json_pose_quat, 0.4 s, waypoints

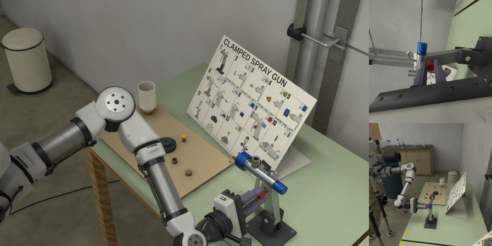R 694 -432 142, 96 -29 0, -9 -32 -94, 18. Base. Camera -36 -702 1030, 63 42 -65, 55 -83 -1
{"arm": {"position": [0.694, -0.432, 0.142], "rotation": [0.320, -0.512, 0.486, -0.632], "gripper": 0.018}, "base": [0.000, 0.000, 0.000]}

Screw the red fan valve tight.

{"arm": {"position": [0.693, -0.433, 0.145], "rotation": [0.501, -0.334, 0.621, -0.502], "gripper": 0.033}}
